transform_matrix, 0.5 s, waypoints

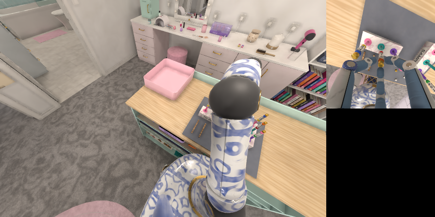R 522 112 190, 0 1 -100, -17 -99 -1, 22, tips 0 -19 146, 17 9 146, -17 10 147. Base. Camera 0 190 715, 47 31 -83, 55 -83 0
matrix: 0.985 -0.170 0.001 0.522 -0.170 -0.985 0.013 0.112 -0.001 -0.013 -1.000 0.190; gripper: 0.022; thumb: 0.000 -0.019 0.146; index: 0.017 0.009 0.146; middle: -0.017 0.010 0.147
base: 0.000 0.000 0.000

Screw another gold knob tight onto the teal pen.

matrix: 0.527 0.850 -0.011 0.523 0.850 -0.527 0.004 0.112 -0.002 -0.011 -1.000 0.190; index: 0.016 0.009 0.147
